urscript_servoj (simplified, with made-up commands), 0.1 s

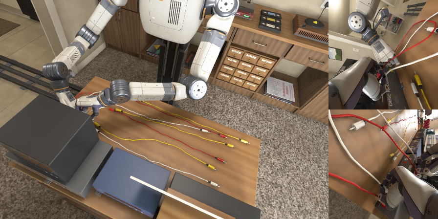R joints 20 33 -19 90 54 -67 -91, 585 -275 823, 53 -23 -82, 1 97 -26, 1, tips 18 35 106, 18 56 108, 6 45 62, -10 43 56, -22 42 51. L joints 39 1 -52 78 42 -46 -50, 588 -166 900, 53 -18 -83, 1 98 -21, 2, tips 17 -34 107, 18 -57 109, 7 -46 62, -10 -43 56, -22 -42 51. Torso joints 750. Camera 900 251 1572, -60 -15 -79, -36 93 10
right: servoj([0.3431, 0.5771, -0.3272, 1.5674, 0.9441, -1.1714, -1.5831])
right: rq_move(252)
right: set_thumb([0.018, 0.035, 0.106])
right: set_index([0.018, 0.056, 0.108])
right: set_middle([0.006, 0.045, 0.062])
right: set_ring([-0.010, 0.043, 0.056])
right: set_little([-0.022, 0.042, 0.051])
left: servoj([0.6843, 0.0149, -0.9017, 1.3650, 0.7247, -0.8009, -0.8738])
left: rq_move(250)
left: set_thumb([0.017, -0.034, 0.107])
left: set_index([0.018, -0.057, 0.109])
left: set_middle([0.007, -0.046, 0.062])
left: set_ring([-0.010, -0.043, 0.056])
left: set_little([-0.022, -0.042, 0.051])
set_torso([0.750])

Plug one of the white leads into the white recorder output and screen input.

right: servoj([0.3719, 0.5621, -0.3379, 1.5190, 0.9465, -1.1620, -1.6044])
right: rq_move(255)
right: set_thumb([0.018, 0.042, 0.103])
right: set_index([0.020, 0.050, 0.104])
right: set_middle([0.007, 0.044, 0.063])
right: set_ring([-0.010, 0.044, 0.056])
right: set_little([-0.021, 0.041, 0.051])
left: servoj([0.7066, 0.0006, -0.8997, 1.3230, 0.7470, -0.7905, -0.8942])
left: rq_move(254)
left: set_thumb([0.018, -0.042, 0.103])
left: set_index([0.020, -0.048, 0.104])
left: set_middle([0.007, -0.045, 0.062])
left: set_little([-0.021, -0.041, 0.052])
